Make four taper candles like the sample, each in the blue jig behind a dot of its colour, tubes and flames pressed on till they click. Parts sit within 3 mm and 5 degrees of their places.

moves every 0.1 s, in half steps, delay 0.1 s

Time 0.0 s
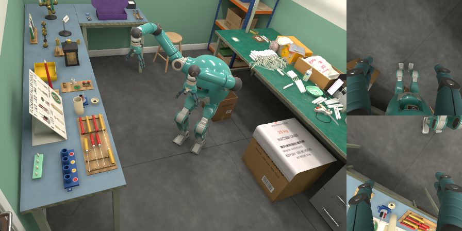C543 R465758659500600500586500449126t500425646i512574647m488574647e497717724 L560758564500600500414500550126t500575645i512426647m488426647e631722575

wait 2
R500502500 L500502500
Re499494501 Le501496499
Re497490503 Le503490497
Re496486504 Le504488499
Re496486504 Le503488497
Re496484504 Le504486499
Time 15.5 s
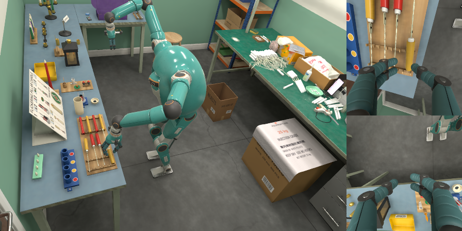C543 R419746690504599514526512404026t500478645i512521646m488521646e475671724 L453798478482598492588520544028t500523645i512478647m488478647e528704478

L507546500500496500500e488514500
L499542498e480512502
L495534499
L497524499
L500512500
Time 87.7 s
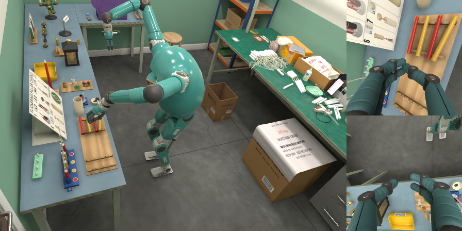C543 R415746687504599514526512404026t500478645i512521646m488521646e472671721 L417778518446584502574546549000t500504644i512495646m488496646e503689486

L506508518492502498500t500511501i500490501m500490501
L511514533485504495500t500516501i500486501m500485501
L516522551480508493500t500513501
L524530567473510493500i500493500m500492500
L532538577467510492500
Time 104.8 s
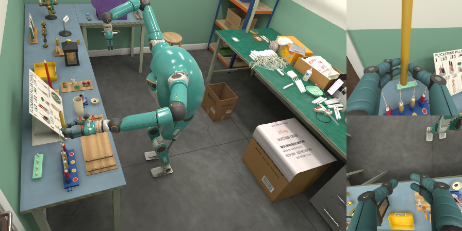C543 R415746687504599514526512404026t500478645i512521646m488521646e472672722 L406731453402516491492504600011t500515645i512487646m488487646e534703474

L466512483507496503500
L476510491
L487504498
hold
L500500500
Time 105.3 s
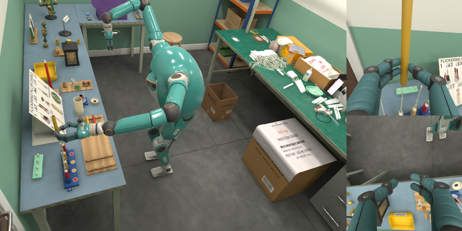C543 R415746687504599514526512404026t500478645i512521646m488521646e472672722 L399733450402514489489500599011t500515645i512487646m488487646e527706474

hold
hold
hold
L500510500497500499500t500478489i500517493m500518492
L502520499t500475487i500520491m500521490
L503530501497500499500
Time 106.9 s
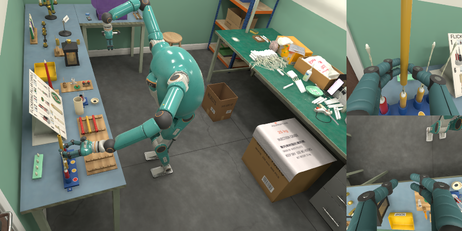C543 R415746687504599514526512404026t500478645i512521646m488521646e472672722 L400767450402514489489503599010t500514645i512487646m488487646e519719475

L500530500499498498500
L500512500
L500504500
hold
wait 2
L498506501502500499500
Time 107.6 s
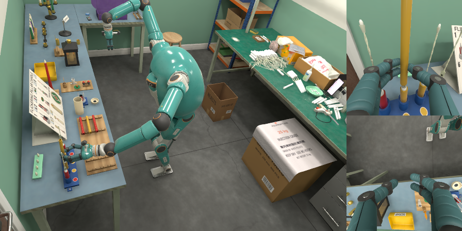C543 R415746687504599514526512404026t500478645i512521646m488521646e472672722 L400773450402514488489504599010t500514645i512487646m488487646e517724475

L497514502
L497520502501500497500
L498522501
L500520500
L502520499
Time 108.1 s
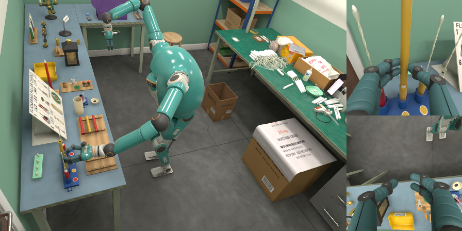C543 R415746687504599514526512404026t500478645i512521646m488521646e472672722 L399776450402516488489503599010t500514645i512487646m488487646e515725476

L500520500
L500522500
L501524502
L503528501502500496500
hold
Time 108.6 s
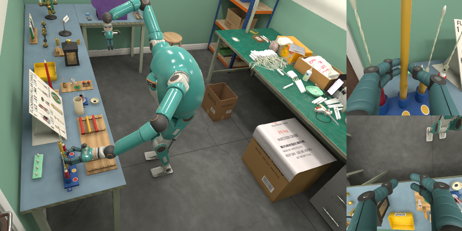C543 R415746687504599514526512404026t500478645i512521646m488521646e472671722 L399779450402514488489503599010t500514645i512487646m488487646e514728476

L502524499
L502514499
L503506501
L501504502
hold
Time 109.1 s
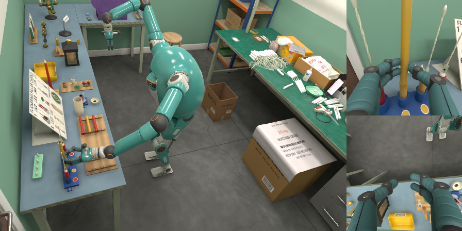C543 R415747687504599514526512404026t500478645i512521646m488521646e471672722 L399779450402515488489503599010t500514645i512487646m488487646e515728476

hold
hold
L500500500500500500500
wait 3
Lt500485493i500513495m500513495
Lt500497499i500502499m500502499
Lt500501500i500499500m500499500
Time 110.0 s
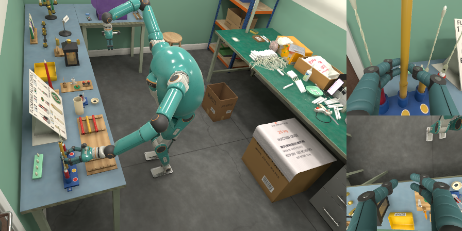C543 R415746687504599514526512404026t500478645i512521646m488521646e472672722 L399778450402516488489503599011t500514645i512486646m488487646e515727476

Lt500502500i500498500m500498500
Lt500503500i500497500m500497500
Lt500503500i500497500m500497500
Li500497500
Lt500502500m500498500
Li500498500m500498500
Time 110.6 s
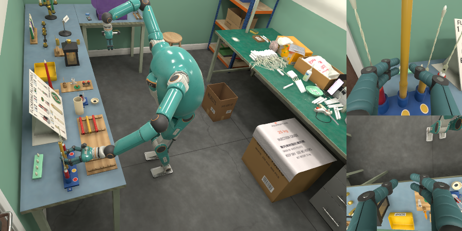C543 R415746687504599514526512404026t500478645i512521646m488521646e472672722 L399779450402516488489503599020t500519645i512482647m488482647e515727476

Lt500501500
L503502501t500501500
L513502502
L529498501
L548490506501502497500
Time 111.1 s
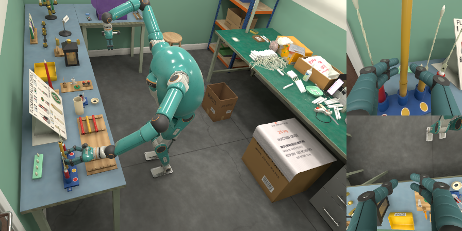C543 R415746687504599514526512404026t500478645i512521646m488521646e472672722 L401779450402516488489503599023t500520645i512480647m488480647e516727476

L557484513500502493500
L548478530504506484500
L531474544507508473500
L512472551508510467500
L500478551509512464500
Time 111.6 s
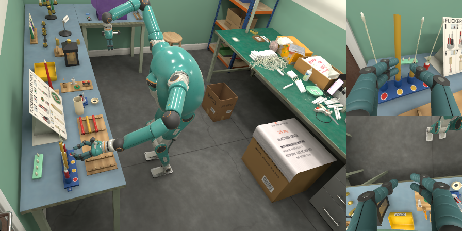C543 R415746687504599514526512404026t500478645i512521646m488521646e472672722 L412774457405530493493501600023t500520645i512480647m488480647e528716473

L495478550509510464500e511488503
L495478550509510464500e504500500
L499480552509510464500e494496501
L496474551509512464500e481488504
L496482551508512463500
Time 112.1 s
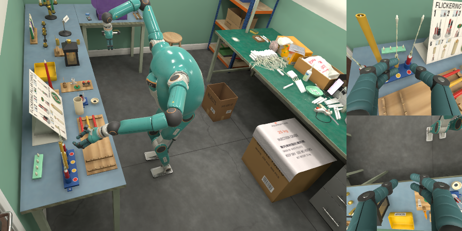C543 R415746687504599514526512404026t500478645i512521646m488521646e472671722 L412768471419559505501493600023t500520645i512480647m488480647e530711473

L494482552509512464500
L497482553506512464500
L498486555503514466500
L499488557501516467500
L498494559498520466500
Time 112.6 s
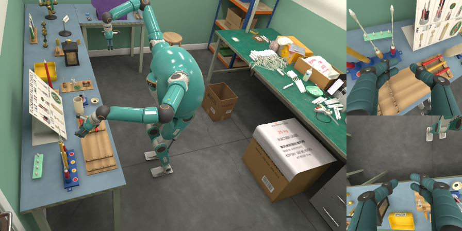C543 R415746687504599514526512404026t500478645i512521646m488521646e472671722 L411764485444581517509486599023t500520645i512480647m488480647e520709475

L498500559495522468500
L501506560492524472500
L503510559490526476500
L503512559487526478500
L502518557484528481500
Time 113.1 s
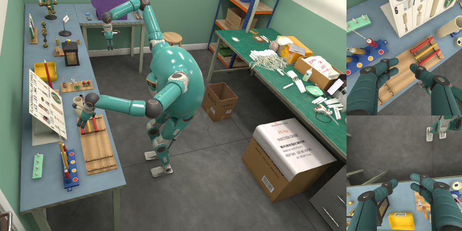C543 R415746687504599514526512404026t500478645i512521646m488521646e472671722 L412765502471594520526487596023t500520645i512480647m488480647e504708481

L503522556484530484500
L504524554483532487500
L505526551483532491500
L506528550484532493500
L508530549483532494500e469498523
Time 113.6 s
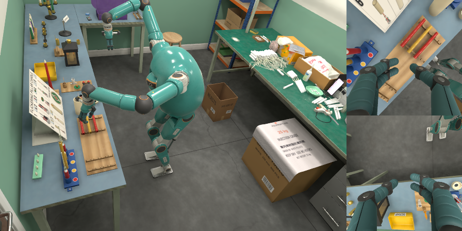C543 R415746687504599514526512404026t500478645i512521646m488521646e472671722 L413771516487599511551497586023t500520645i512480647m488480647e493709487

L507530547481532495500
L506530545482532497500
L506532545482532497500
L509532546481532495500
L509530546481532495500
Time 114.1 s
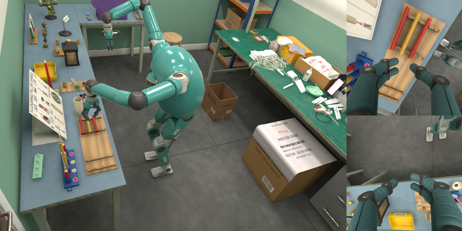C543 R415746687504599514526512404026t500478645i512521646m488521646e472671722 L415780528493600497575508566023t500520645i512480647m488480647e485709494

L506532545482532497500
L506532545482532497500
L507536540484528496500
L505544527489522497500
L502548515495514499500
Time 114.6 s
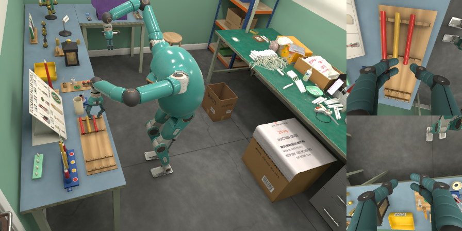C543 R415746687504599514526512404026t500478645i512521646m488521646e472671722 L417789539494598482590513541023t500520645i512480647m488480647e476712502

L499540503
L499526498
hold
hold
hold
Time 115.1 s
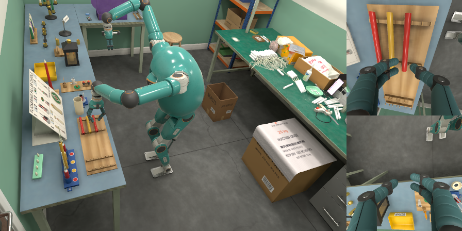C543 R415746687504599514526512404026t500478645i512521646m488521646e472671722 L417796540493598481592513537023t500520645i512480647m488480647e474716504

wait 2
L499508498
L499520498
L501534497
L500544496498500501500
L498546497
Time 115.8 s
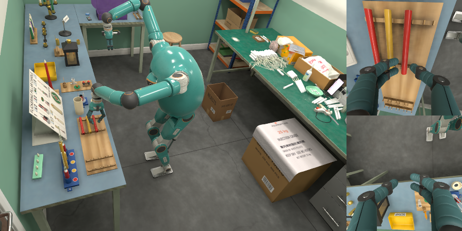C543 R415746687504599514526512404026t500478645i512521646m488521646e472671722 L417801539493598481592513537023t500520645i512480647m488480647e474718504

L498542497
L500532496
L498522497
L499512498
hold
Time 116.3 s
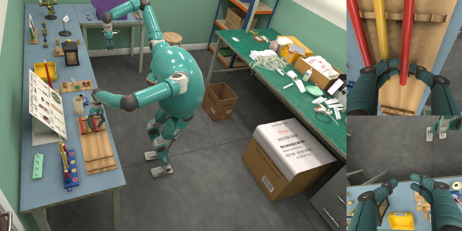C543 R415746687504599514526512404026t500478645i512521646m488521646e472671722 L416810538493598480592514537023t500520645i512480647m488480647e473724505

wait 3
Lt500495500i500505500m500505500
hold
Li500505500m500505500
Lt500495500i500505500m500505500
Lt500500501i500505500m500502500
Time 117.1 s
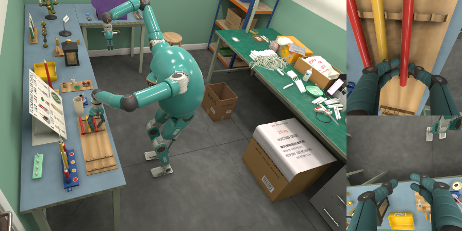C543 R415746687504599514526512404026t500478645i512521646m488521646e472671722 L417810538493598480592514537015t500516645i512485647m488484647e473724505

Lt500499500i500501500
Lt500493497i500505498m500505498
Lt500486494i500508496m500510496
Lt500483492i500512495m500513495
Lt500485493
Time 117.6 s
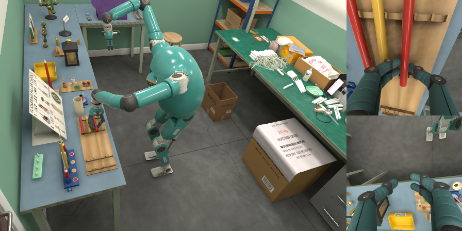C543 R415746687504599514526512404026t500478645i512521646m488521646e472671722 L417810538493598480592514537011t500515645i512487647m488486647e473724505

Lm500513495
Lt500494498i500506498m500507498
L500494500
L500484500t500505505i500498503m500498503
L499466498t500504505i500499503m500499503
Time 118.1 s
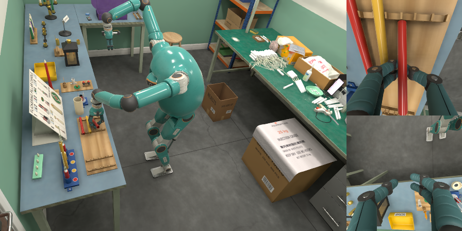C543 R415746687504599514526512404026t500478645i512521646m488521646e472671722 L417810538493598480592514537000t500503641i512496644m488496644e473724505

L500444496501498502500t500502504i500500502m500501502e506462490
L498430480505494509500t500501500m500501500
L495430461510488517500t500492496i500506497m500507497
L492440444514484524500t500486493i500511495m500511495
L491446438516482530500t500485493i500512495m500512495
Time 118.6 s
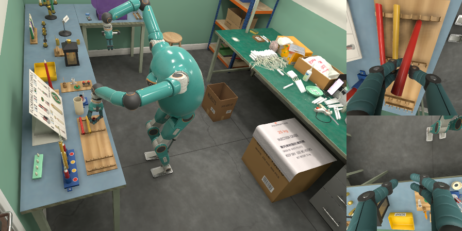C543 R415746687504599514526512404026t500478645i512521646m488521646e472671722 L416795534487598484589519542000t500506644i512495646m488496646e478715499

L493452437516482530500
L493454437517482529500
L491454438517482529500m500510495
L492456440516482530500
L494472462510488520500
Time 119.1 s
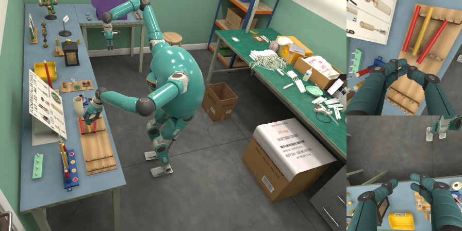C543 R415746687504599514526512404026t500478645i512521646m488521646e472672722 L413782518463593494573533560000t500503644i512498646m488498646e497710484

hold
L498500501
hold
L501502502499502498500t500492495i500506496m500506496
L501504506496504498500t500505499i500494499m500494499
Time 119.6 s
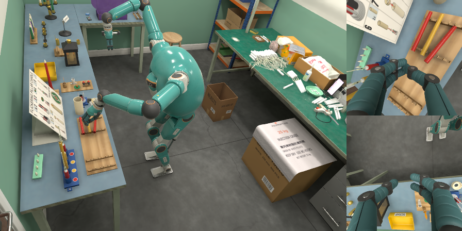C543 R415746687504599514526512404026t500478645i512521646m488521646e472672722 L412778513455589496567537565000t500503644i512498646m488498646e502710481

L502510515491506493500t500516501i500484501m500484501
L503518524487510489500t500518502i500483502m500483502
L503524533482516485500
L505528539478518483500
L506528545475520482500t500502500i500498500m500498500
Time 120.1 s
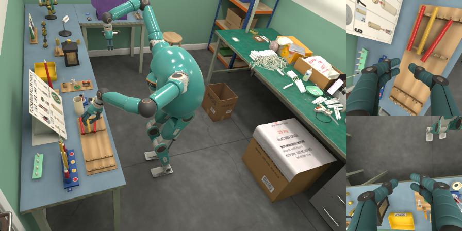C543 R415746687504599514526512404026t500478645i512521646m488521646e472671722 L413783519463592490576537553022t500520645i512481647m488481647e494711486

L508524549474520480500
L512516551474520480500
L514510555474520480500
L516504558474520480500
L516500558475520482500
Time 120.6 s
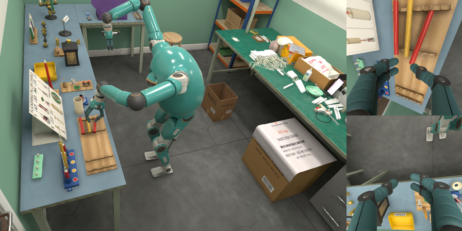C543 R415746687504599514526513404026t500478645i512521646m488521646e472671722 L416787531475593475589533532024t500521645i512480647m488480647e482711496

L512510547479516485500
L508528528486512488500
L502534511491506493500
L497530499496502498500
L498518497
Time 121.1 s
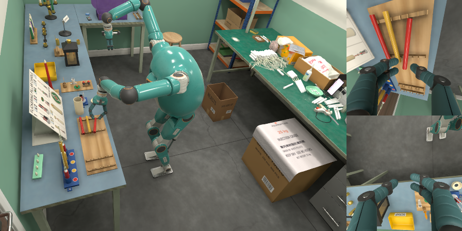C543 R415746687504599514526512404026t500478645i512521646m488521646e472671722 L418792540482591462596525515024t500521645i512480647m488480647e472713507

hold
hold
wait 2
L500510496
L498520492
L496536486502502499500
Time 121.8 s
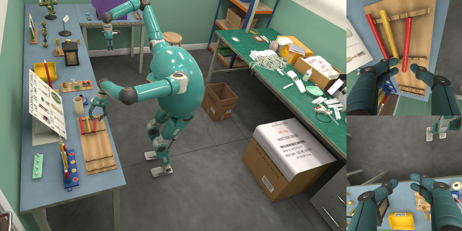C543 R415746687504599514526512404026t500478645i512521646m488521646e472671722 L418795539482591462596525515024t500521645i512480647m488480647e472715507

L494546482
L494550482
L495544487
L496534493
L497522495
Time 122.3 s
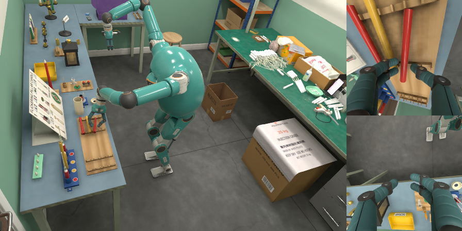C543 R415746687504599514526512404026t500478645i512521646m488521646e472672722 L417806536483591463596524514024t500521645i512480647m488480647e472721507

L498512497
hold
hold
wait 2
L501496502
L501494502
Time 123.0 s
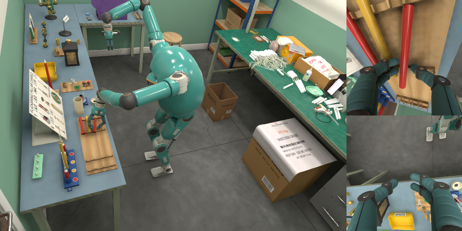C543 R415746687504599514526512404026t500478645i512521646m488521646e472671722 L416809535482591463596524514024t500521645i512480647m488480647e472723507

hold
hold
hold
Lt500496500i500505500m500505500
hold
Li500505500m500505500
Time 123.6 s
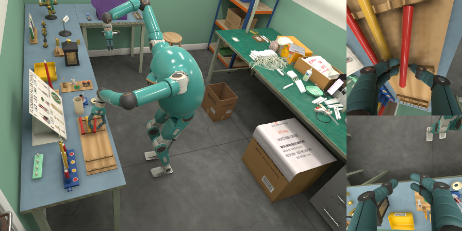C543 R415746687504599514526512404026t500478645i512521646m488521646e472671722 L416808535482591463596524514019t500519645i512483647m488483647e472723507

Lt500496501i500505500m500505500
Lt500496501i500505500m500505500
Lt500501500i500505500m500503500
Lt500496498i500503499m500503499
Lt500490496i500506497m500507497
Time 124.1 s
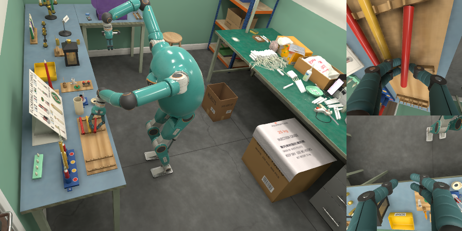C543 R415746687504599514526512404026t500478645i512521646m488521646e472671722 L416808535482591463596524514014t500518646i512487647m488487647e472723507

Lt500483493i500510495m500511495
Lt500483493i500511495m500512495
Lt500483493i500511495m500512495
hold
hold
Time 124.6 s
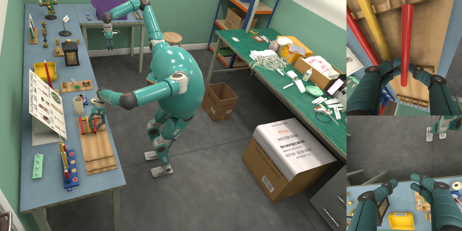C543 R415746687504599514526512404026t500478645i512521646m488521646e472671722 L416808535482591463596524514010t500515645i512488646m488488646e472723507

Li500511496
hold
hold
L500494500
L500486500
L500478500
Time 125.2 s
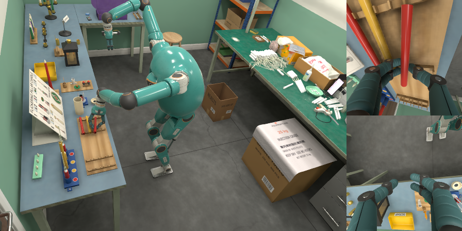C543 R415746687504599514526512404026t500478645i512521646m488521646e472672722 L416807535482591463596524514010t500515645i512488646m488487647e472722507

L501474502
L501476502
L500482500
hold
hold
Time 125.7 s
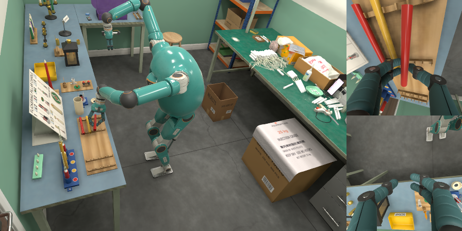C543 R415746687504599514526512404026t500478645i512521646m488521646e472671722 L417802535482591463596524514010t500515645i512488646m488487647e473719506

hold
hold
L500500500
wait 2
L499502503501498502500
L499504505504496502500
L499506510508490502500
L497508511510486501500
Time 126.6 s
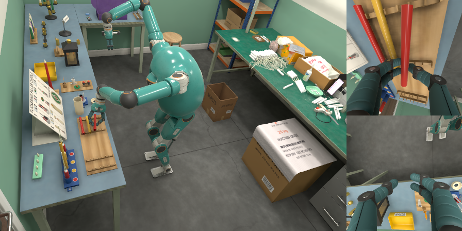C543 R415746687504599514526512404026t500478645i512521646m488521646e472671722 L416803536482592464595525517010t500515645i512488646m488487647e473719506

L498510513513482502500
L498512515514482503500
L497514511511488503500
L500516507505494501500
L499516503
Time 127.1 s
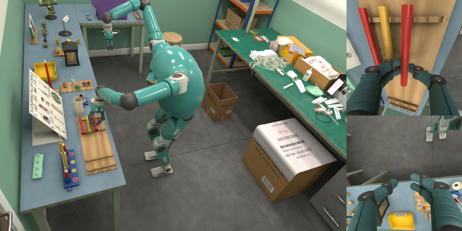C543 R415746687504599514526512404026t500478645i512521646m488521646e472671722 L416806539485595472591524532010t500515645i512488646m488487647e473723506

L500518500
L500516500
L500512500
hold
hold
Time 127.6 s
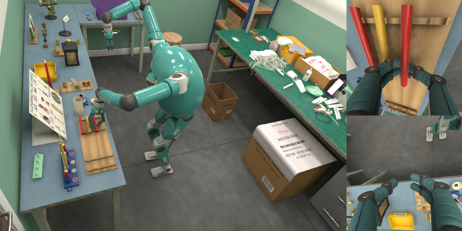C543 R415746687504599514526512404026t500478645i512521646m488521646e472671722 L416810539485595472591525532010t500515645i512488646m488487647e472725507

L500500500
hold
Lt500488495i500509497m500510496
Lt500496499i500503499m500503499
Lt500501500i500499500m500499500
Lt500502500i500498500m500498500
Lt500503500i500497500m500497500
Lt500504500i500496500m500496500
